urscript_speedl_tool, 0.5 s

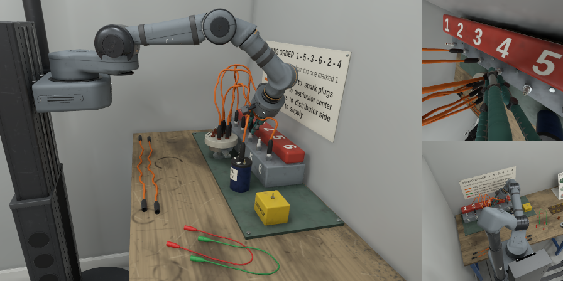R 170 359 1064, -16 75 64, 93 33 -16, 20. Base. Camera 515, 1 37 93, 100 -3 0

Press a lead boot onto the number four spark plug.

speedl(in_tool([-0.011, 0.007, 0.025, 0.00, 0.00, 0.00]), a=5)
rq_move(235)
set_base([0.000, 0.000, 0.000])
